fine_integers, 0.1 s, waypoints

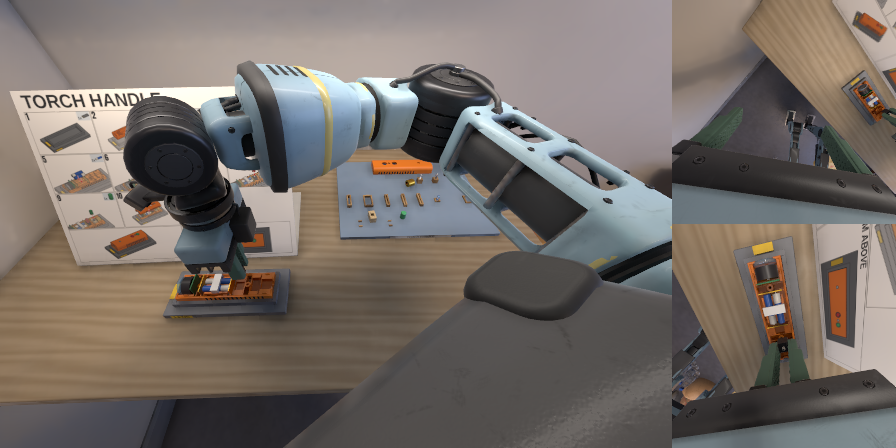R 477 -37 82, 0 0 -100, 86 -51 0, 13. L 469 289 264, 0 0 -100, 0 -100 0, 110. Base. Head -34 48. Camera 218 -44 416, 55 -38 -74, -56 -83 0
47675,-3728,8223,27223,15592,-21,1298,46894,28894,26431,31415,4,-22,11000,0,0,0,-5994,8402

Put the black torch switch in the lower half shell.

47779,-2746,6507,27298,15535,49,725,46893,28853,26503,31411,6,-8,11000,-29,-4,-3,-5987,8401
